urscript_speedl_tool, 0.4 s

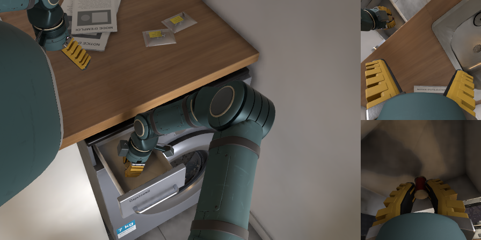R -119 937 560, -34 94 -7, 21 0 -98, 19. L -271 625 662, 0 100 0, -98 0 22, 87. Camera 995, 2 79 62, 100 -3 0

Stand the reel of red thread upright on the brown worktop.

speedl(in_tool([-0.070, -0.008, -0.204, 0.00, 0.00, 0.00]), a=5) # right
rq_move(217) # right
speedl(in_tool([0.000, 0.000, 0.000, 0.00, 0.00, 0.00]), a=5) # left
rq_move(1) # left
